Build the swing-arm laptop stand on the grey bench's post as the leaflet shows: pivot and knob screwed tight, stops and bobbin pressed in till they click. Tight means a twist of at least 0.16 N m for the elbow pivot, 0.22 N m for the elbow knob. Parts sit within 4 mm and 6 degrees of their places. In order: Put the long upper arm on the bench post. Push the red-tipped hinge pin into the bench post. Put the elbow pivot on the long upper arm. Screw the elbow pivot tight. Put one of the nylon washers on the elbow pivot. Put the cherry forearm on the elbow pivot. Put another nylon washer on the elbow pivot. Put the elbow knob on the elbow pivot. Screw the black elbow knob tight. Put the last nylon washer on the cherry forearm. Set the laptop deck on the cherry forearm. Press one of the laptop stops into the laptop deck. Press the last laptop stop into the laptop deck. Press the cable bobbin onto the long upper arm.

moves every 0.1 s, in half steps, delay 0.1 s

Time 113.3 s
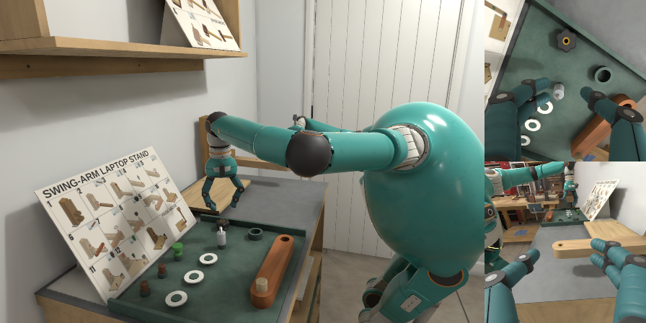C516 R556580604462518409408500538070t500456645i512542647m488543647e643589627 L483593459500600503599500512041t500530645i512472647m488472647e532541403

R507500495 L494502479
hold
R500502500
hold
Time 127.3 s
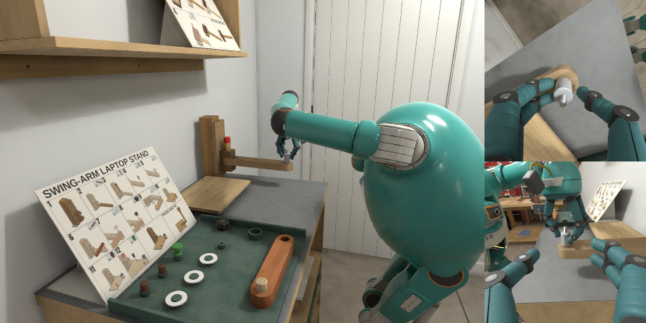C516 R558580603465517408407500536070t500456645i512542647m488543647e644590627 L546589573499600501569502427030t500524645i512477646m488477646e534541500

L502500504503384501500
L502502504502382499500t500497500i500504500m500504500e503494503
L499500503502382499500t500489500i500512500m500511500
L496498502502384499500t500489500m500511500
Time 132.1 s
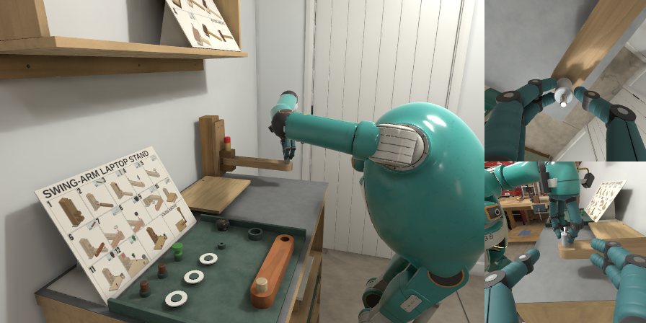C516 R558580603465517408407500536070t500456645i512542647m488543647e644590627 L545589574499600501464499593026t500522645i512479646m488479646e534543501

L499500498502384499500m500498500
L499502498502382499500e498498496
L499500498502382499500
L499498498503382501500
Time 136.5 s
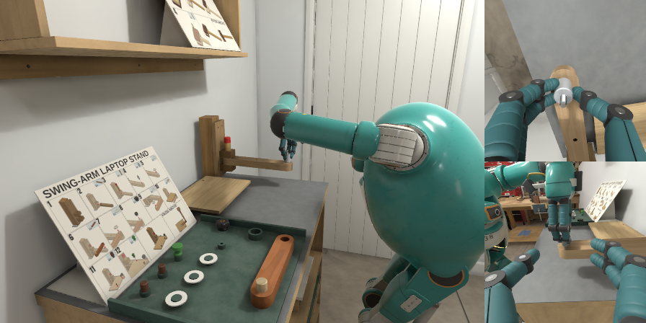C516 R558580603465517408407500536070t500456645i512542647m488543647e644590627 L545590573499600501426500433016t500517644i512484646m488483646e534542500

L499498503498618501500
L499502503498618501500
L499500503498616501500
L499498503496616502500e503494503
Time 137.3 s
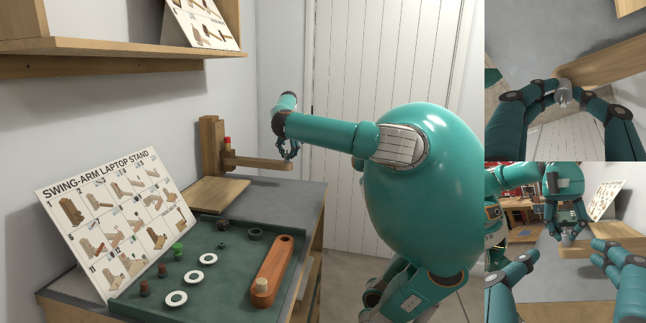C516 R558580603465517408407500536070t500456645i512542647m488543647e644590627 L545590574499600501449499586016t500516644i512484646m488483646e534543501

L503498503498608501500e503496501
L503498501498568501500
L500498500500524500500
hold
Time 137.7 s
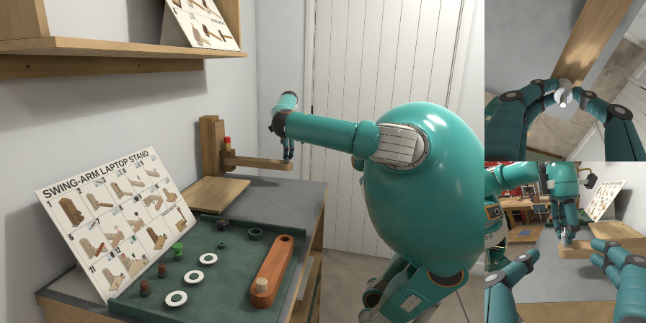C516 R558580603465517408407500536070t500456645i512542647m488543647e644590627 L545590574499600501499499600016t500517644i512484646m488483646e535543501

L500498500
hold
hold
L500500500500502500500t500495498i500504499m500505499
L500498500500504500500t500499500i500501500m500501500
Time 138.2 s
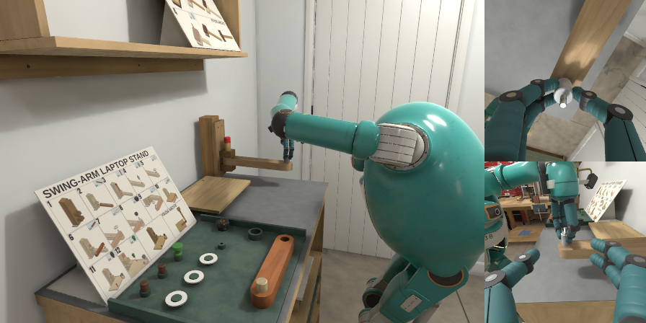C516 R558580603465517408407500536070t500456645i512542647m488543647e644590627 L545590574499600501499499600016t500517644i512484646m488483646e534543501

L500498500500502500500t500502500i500499500m500499500
L500500500500490500500t500503500i500497500m500497500
L500500500500448500500t500503500i500496500m500496500
L500500500502406499500t500503500i500496500
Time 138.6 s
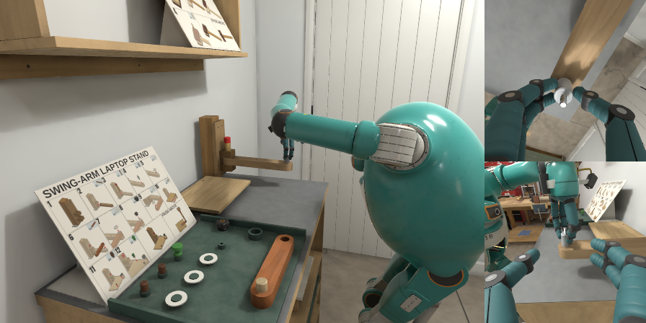C516 R558580603465517408407500536070t500456645i512542647m488543647e644590627 L545589574499600501483499598022t500520645i512481646m488480646e535543501

L499500498503388501500t500503500m500497500e498496496
L499500498503384501500t500503500i500498500
L499500498504384498500i500498500
L501502497504382498500m500499500e497498497
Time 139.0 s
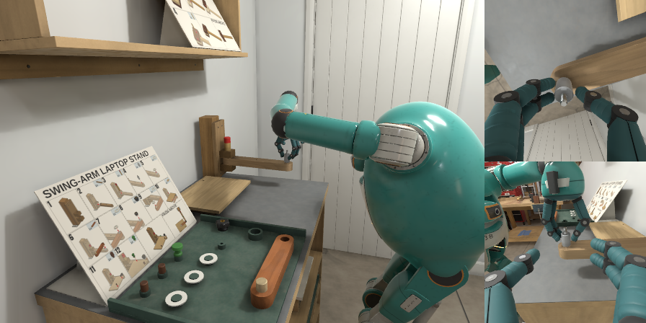C516 R558580603465517408407500536070t500456645i512542647m488543647e644590627 L545590574499600501414498551029t500523645i512478646m488477647e534543501

L499500498502382499500t500501500
L501498497502382499500
L501500497502382499500e500496500
L502500499503384501500
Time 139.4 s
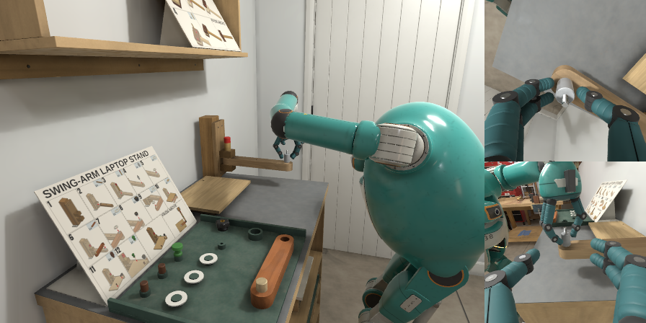C516 R558580603465517408407500536070t500456645i512542647m488543647e644590627 L545590573499600501406499465030t500524645i512477646m488477647e534542501

L500500500503384501500
L502500499502384499500
L502500499504384498500e500494500
L503500501504384500500
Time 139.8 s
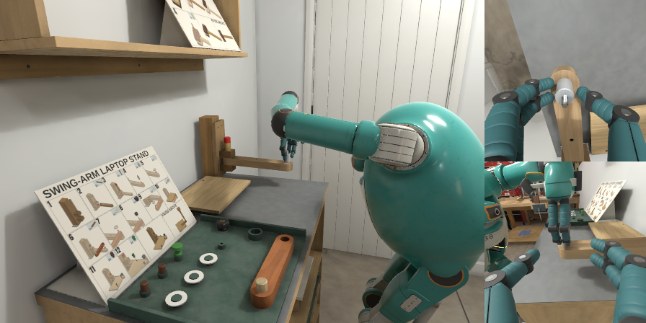C516 R558580603465517408407500536070t500456645i512542647m488543647e644590627 L546590573498600500467500406030t500524645i512477646m488477647e534542501

L500500500503382501500
L503500501502382499500
L503500501504384498500e500494500
L501500502504384500500
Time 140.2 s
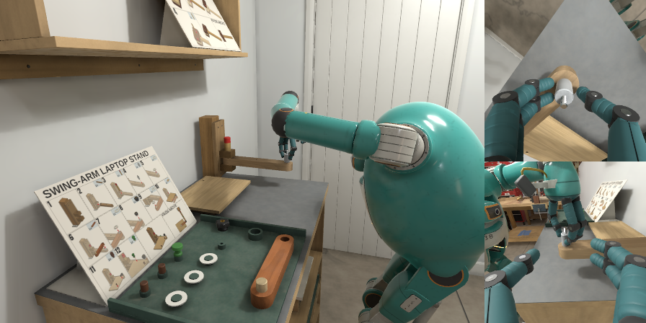C516 R558580603465517408407500536070t500456645i512542647m488543647e644590627 L546590573499600500552501414030t500524645i512477646m488477647e534541501

L501498502504382500500
L501500502504382498500
L501500502502384499500e503494501
L499500503502384499500t500497500i500504500m500504500
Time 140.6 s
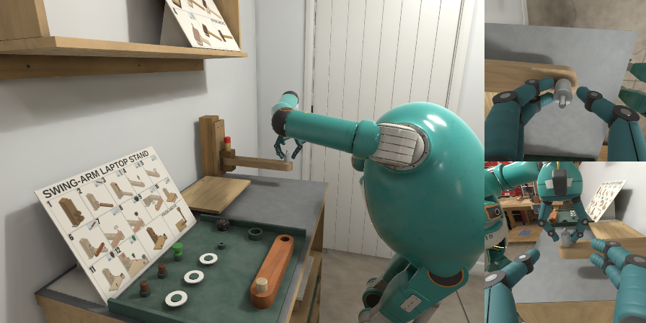C516 R558580603465517408407500536070t500456645i512542647m488543647e644590627 L546590574499600500599501486030t500524645i512477646m488477647e535541501

L499500503503382501500t500489500i500511500m500512500
L499502503503382501500i500511500m500512500e502496499
L499500503504382500500t500500501i500499500m500500499
L501500502504390500500t500500498i500499498m500502497
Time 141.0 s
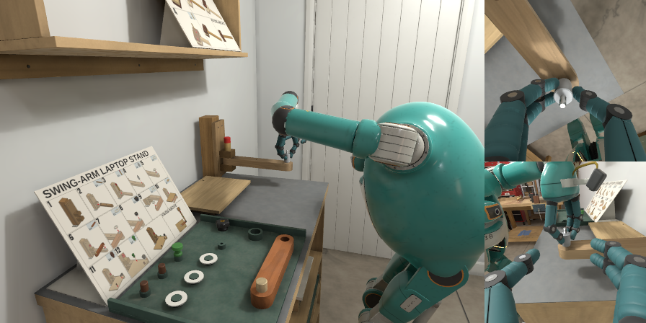C516 R558580603465517408407500536070t500456645i512542647m488543647e644590627 L546589574498600500581501559017t500517646i512484647m488482648e535540502

L500500500502430499500t500494496i500503497m500506496
L500498500500474500500t500491495i500507497m500508497
L500500500500498500500t500492497
L500498500500514500500t500491497i500508498m500509498
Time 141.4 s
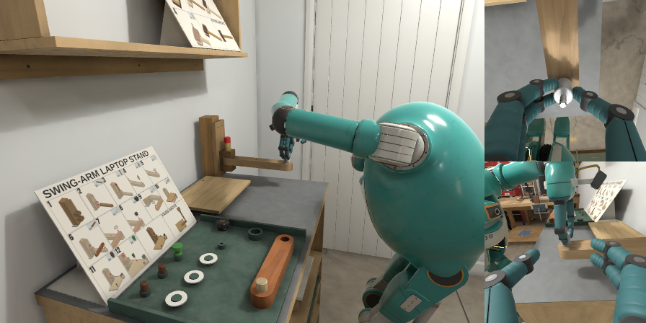C516 R558580603465517408407500536070t500456645i512542647m488543647e644590627 L546590574498600501549500587017t500517644i512483645m488483645e535540502

L500498500498554501500e500494500
L502498499498596501500
L502498499497614499500t500490497i500508498
L501500497497616499500
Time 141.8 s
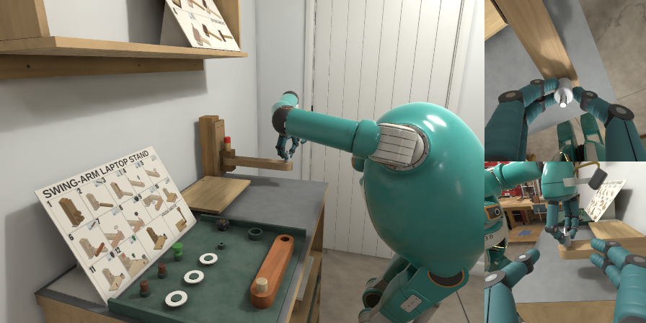C516 R558580603465517408407500536070t500456645i512542647m488543647e644590627 L546590574499600501590501544016t500517644i512484646m488484646e535540501

L501500497498616501500
L501500497496618502500e499498498
L501500497496618500500
L501500497497616499500t500490496i500509497m500509497
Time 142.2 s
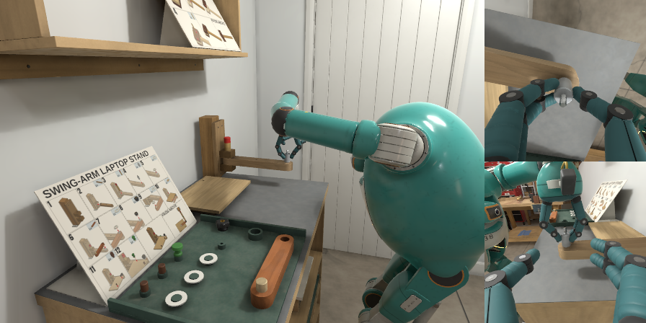C516 R558580603465517408407500536070t500456645i512542647m488543647e644590627 L546590574498600501595502468016t500517645i512484646m488484646e535541501

L500500496497616499500
L498500496496616502500e499498498
L499500498496616502500
L499500498497618499500
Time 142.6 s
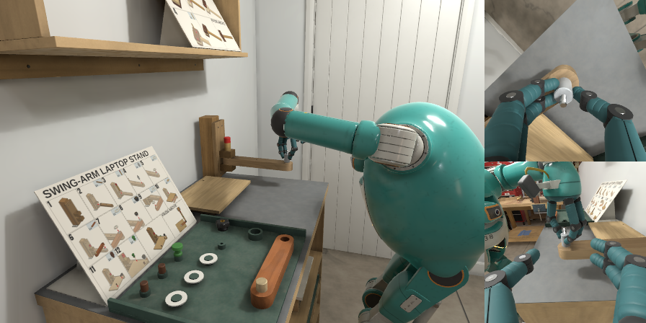C516 R558580603465517408407499536070t500456645i512542647m488543647e644590627 L546590573498600501536501407016t500517645i512484646m488484646e534541501

L499500498497616499500
L499500498496616502500e500498500
L500500500496618502500
L498500501496618500500
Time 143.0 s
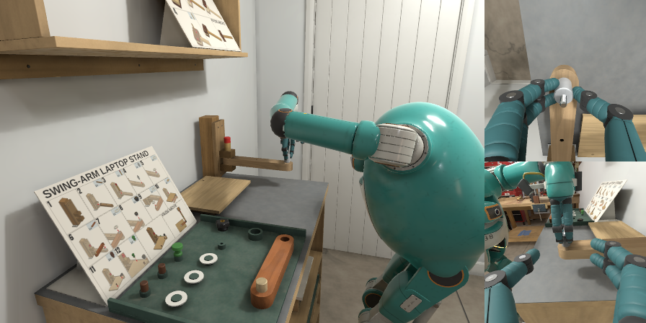C516 R558580603465517408407500536070t500456645i512542647m488543647e644590627 L545590573498600501451500413016t500517645i512484646m488484646e534542501

L498500501496618500500
L498500501498616501500e500498500
L499500503498616501500
L499500503496616502500
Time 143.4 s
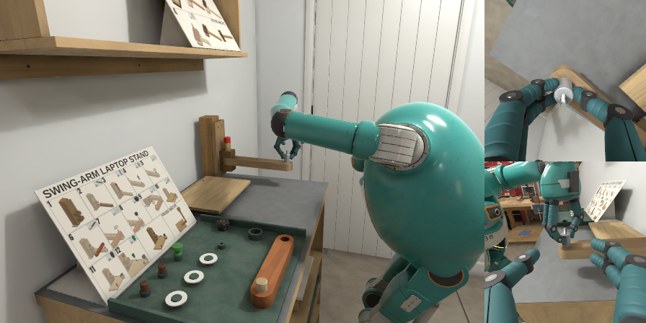C516 R558580603465517408407500536070t500456645i512542647m488543647e644590627 L545590573499600501402499482016t500517645i512484646m488484646e534542501

L501500502496616502500
L501500502498616501500
L501500502497616499500e503496501
L501500502496616502500
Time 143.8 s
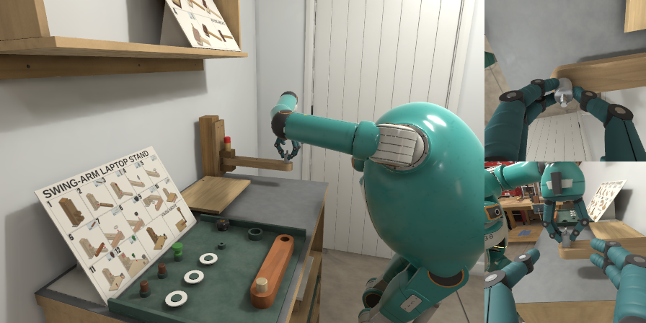C516 R558580603465517408407500536070t500456645i512542647m488543647e644590627 L545590574499600501431499572016t500517645i512484646m488484646e535543501

L502500504498618501500
L503500501497610499500
L501500502498568501500
L501500502500524500500
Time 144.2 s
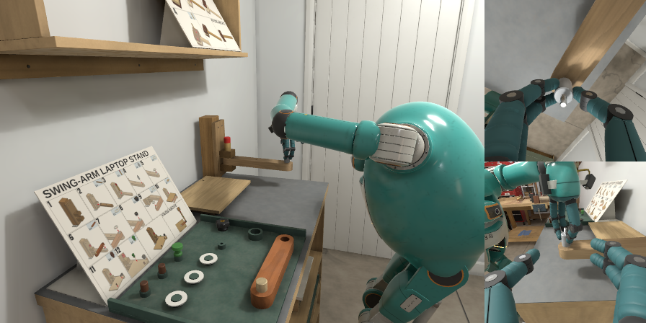C516 R558580603465517408407500536070t500456645i512542647m488543647e644590627 L545590574499600500497500600016t500517645i512484646m488484646e535543502

hold
hold
L500500500500502500500t500492498i500506498m500507498
Lt500497499i500502499m500502499
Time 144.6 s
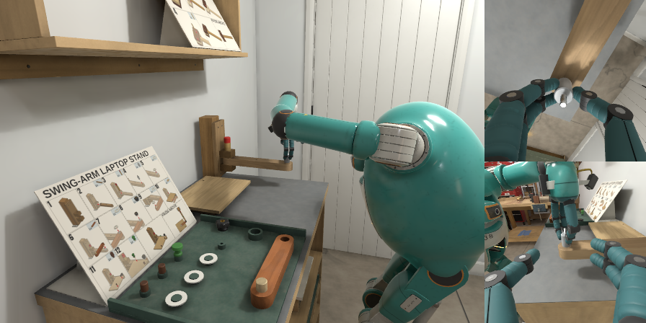C516 R558580603465517408407500536070t500456645i512542647m488543647e644590627 L545590574499600501499499600016t500517645i512484646m488484646e535543502

Lt500501500i500499500m500499500
L500500500500490500500t500502500i500498500m500498500
L500500500501448502500t500503500i500497500m500497500e499494498
L499500498503406501500t500504500i500496500m500496500
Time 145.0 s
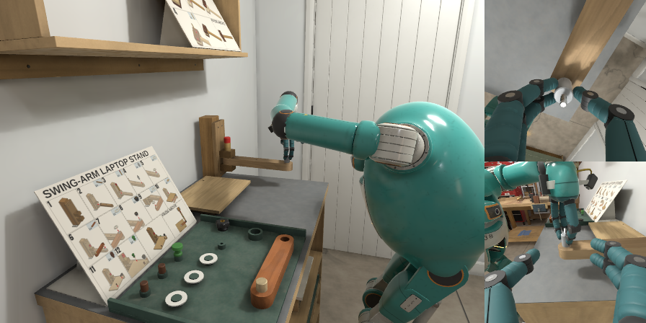C516 R558580603465517408407500536070t500456645i512542647m488543647e644590627 L545590574499600500491499600020t500519645i512482646m488482646e535543502

L499500498504388498500
L497500499504384498500i500497500m500497500e499498498
L499500498502384499500t500502500m500498500
L502498499502382499500i500498500m500498500
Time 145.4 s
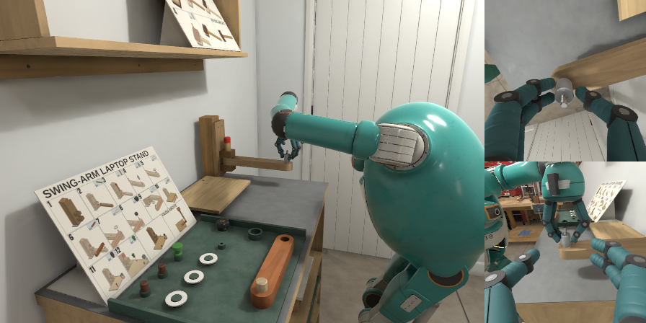C516 R558580603465517408407499536070t500456645i512542647m488543647e644590627 L545590574499600501420498560027t500523645i512478646m488478646e534543501

L502502499502382499500e499498498
L499500498503384501500
L499500498503384501500t500501500
L501500497504384500500
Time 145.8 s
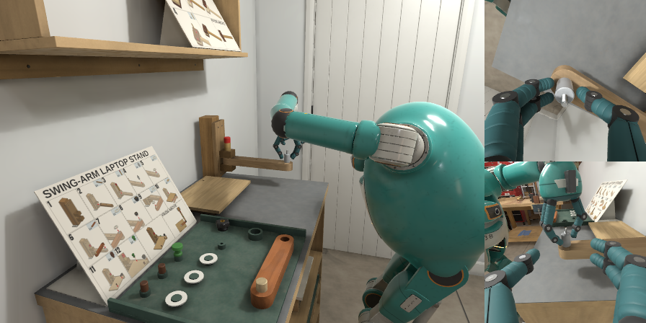C516 R558580603465517408407500536070t500456645i512542647m488543647e644590627 L545590573498600501403498476030t500524645i512477646m488477646e534542501

L504500498504384498500e497496499
L502500499504384498500
L500500500502382499500
L502498499502382499500e503494501
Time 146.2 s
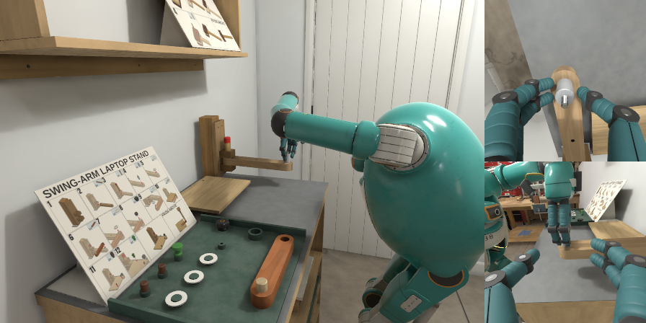C516 R558580603465517408407500536070t500456645i512542647m488543647e644590627 L546590573498600501456500410031t500525645i512477646m488477646e534542501

L503500501503382501500
L503500501504384500500
L503502501504384498500
L501500502504384498500e501494502
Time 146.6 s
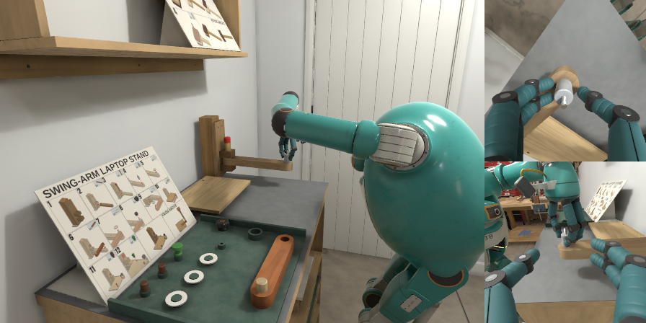C516 R558580603465517408407500536070t500456645i512542647m488543647e644590627 L546590573498600501551502414031t500525645i512477646m488477646e534542501

L499500503502382499500
L499498503503384501500t500497500i500503500m500504500
L502500504504384500500t500489500i500511500m500512500
L502500504504384500500t500489500i500511500e502494499
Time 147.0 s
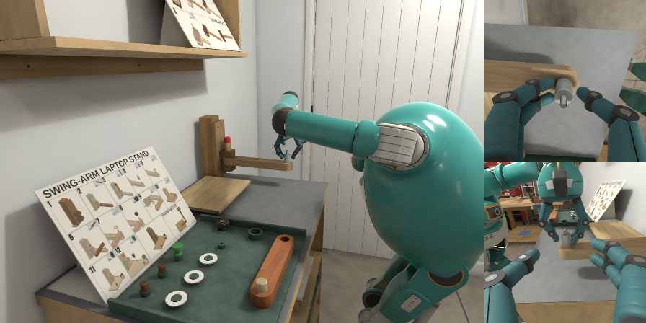C516 R558580603465517408407500536070t500456645i512542647m488543647e644590627 L546590574498600501599502485024t500521645i512480646m488480647e535541502

L499500503504382498500t500497500i500501500m500501500
L499500503504390498500t500499498i500499499m500503498
L500502500502430499500t500491495i500505497m500509495
L500500500500472500500t500485492i500511495m500514494
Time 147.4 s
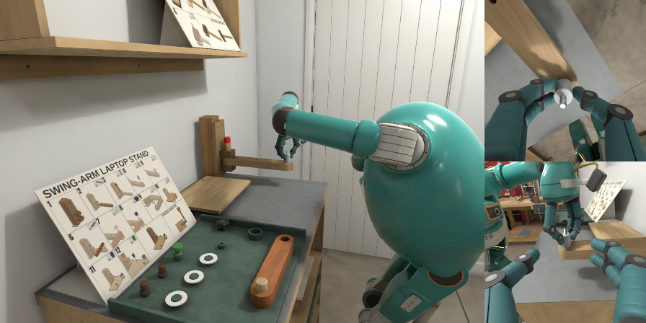C516 R558580603465517408407500536070t500456645i512542647m488543647e644590627 L546590574499600501585501553018t500518645i512483646m488482647e535541502

L500498500500498500500
L500498500500516500500t500487495i500510497m500513496
L502498499498556501500t500490497i500507498m500510497e500494500
L502498499498594501500
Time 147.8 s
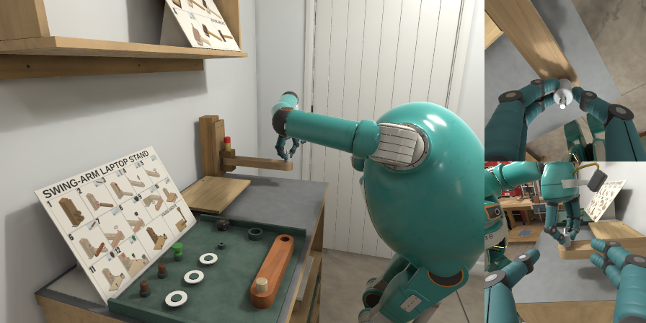C516 R558580603465517408407500536070t500456645i512542647m488543647e644590627 L546590574498600501591501541016t500517644i512484645m488483646e535541502

L502498499498614501500
L501498497496618502500t500489495i500508497m500511496
L500500496496618500500t500487495i500510497m500512496e499500498
L501500497496618500500t500485493i500511496m500514495
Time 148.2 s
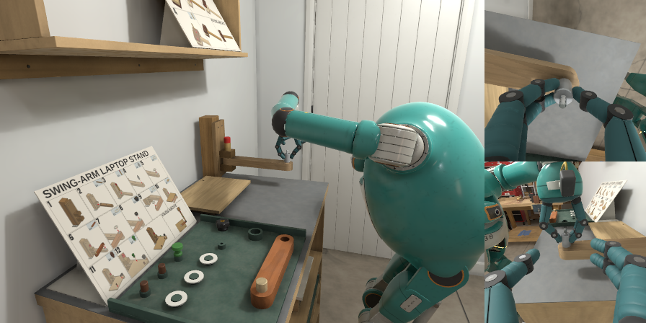C516 R558580603465517408407500536070t500456645i512542647m488543647e644590627 L546590574498600501594502467016t500516644i512484646m488483646e535541502

L501498497498616501500t500484493i500512496
L499500498497616499500m500515495
L498498496496618500500m500515494e499498498
L497498497496610502500
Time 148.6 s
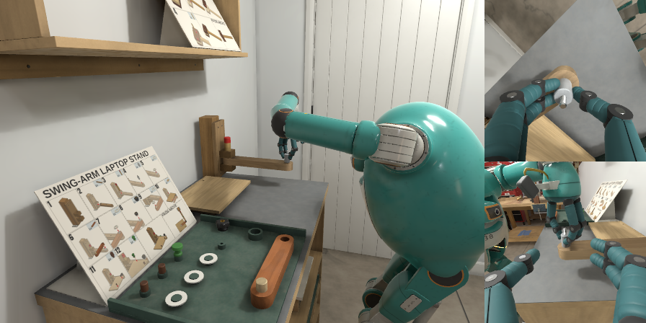C516 R558580603465517408407500536070t500456645i512542647m488543647e644590627 L546590573499600501524501403015t500516644i512485646m488484646e534542501

L499498498498568501500
L500500500500524500500
hold
hold
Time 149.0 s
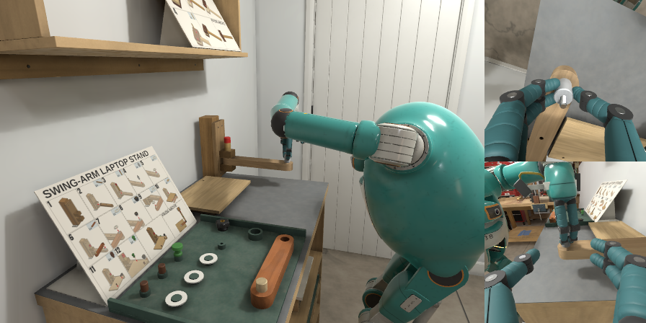C516 R558580603465517408407500536070t500456645i512542647m488543647e644590627 L546590573498600501493501400015t500516644i512485646m488484646e534542501

L499498498498524501500
L499498498497548499500t500483492i500512495m500515494
L500500500497556499500
L500500500498556501500
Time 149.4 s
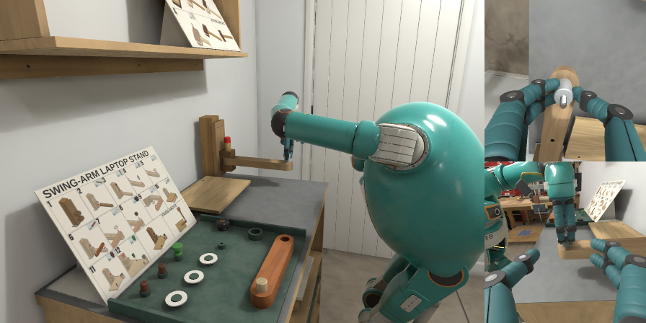C516 R558580603465517408407500536070t500456645i512542647m488543647e644590627 L546590573499600501465500406015t500516644i512485645m488484646e534543501

L498498501500558500500
L498498501500558500500
L498498501498556501500e500494500
L500498500498556501500
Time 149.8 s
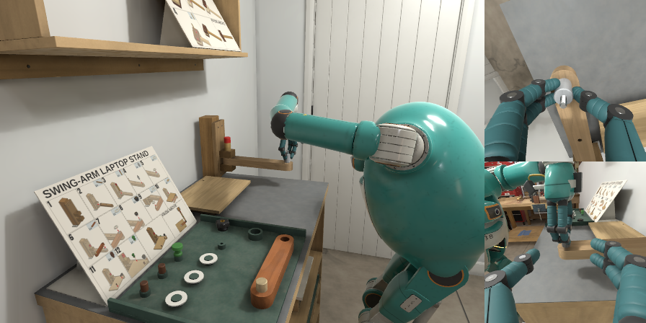C516 R558580603465517408407500536070t500456645i512542647m488543647e644590627 L546590573499600501433500426015t500516644i512485645m488484646e534543501

L500498500498558501500
L498498501498558501500
L498500501497558499500
L498500501497556499500
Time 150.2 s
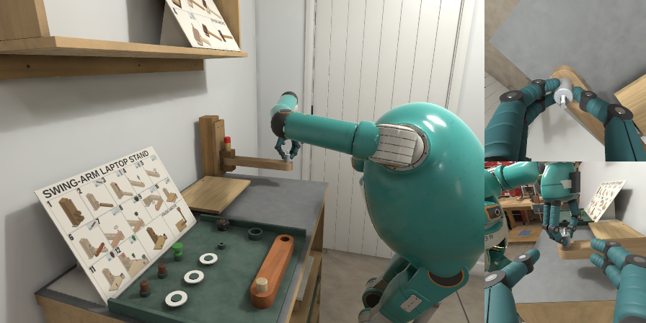C516 R558580603465517408407500536070t500456645i512542647m488543647e644590627 L545590573499600501406499466015t500516644i512485645m488484646e534543501

L500500500498556501500
L500498500500558500500e500494500
L501498502500560500500
L500500500500490500500
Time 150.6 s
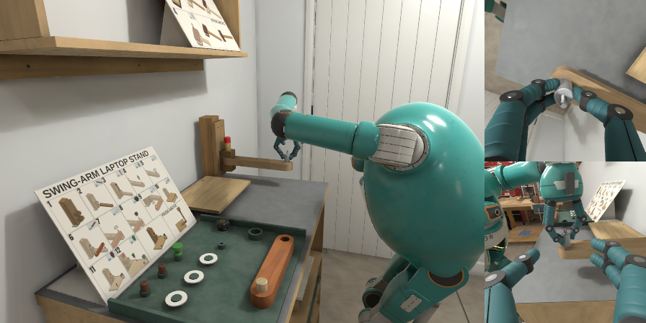C516 R558580603465517408407499536070t500456645i512542647m488543647e644590627 L545590573499600501400499508015t500516644i512485646m488484646e534543501

hold
hold
hold
hold
L500500500500514500500t500481492i500513495m500516494
